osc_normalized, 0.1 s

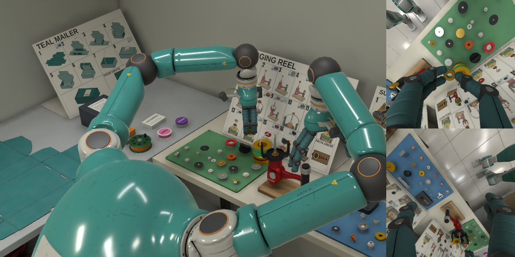R 482 -156 254, 1 0 -100, -90 43 0, 126, tips 0 -75 146, 12 74 147, -12 74 147. L 577 205 148, 1 0 -100, 60 80 0, 15, tips 0 16 145, 12 -15 147, -12 -17 147. Base. Camera -536 -1011 1153, 51 69 -52, 77 -63 -8

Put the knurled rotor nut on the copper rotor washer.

[0.000, 0.000, 0.000, 0.000, 0.000, 0.000, -1.00, 0.000, 0.000, 0.000, 0.000, 0.000, 0.000, 0.000, 0.000, 0.000, -0.007, -0.107, 0.090, -0.002, -0.002, -0.007, 1.00, 0.000, 0.000, 0.000, 0.000, 0.000, 0.000, 0.000, 0.000, 0.000, 0.000, 0.000, 0.000]
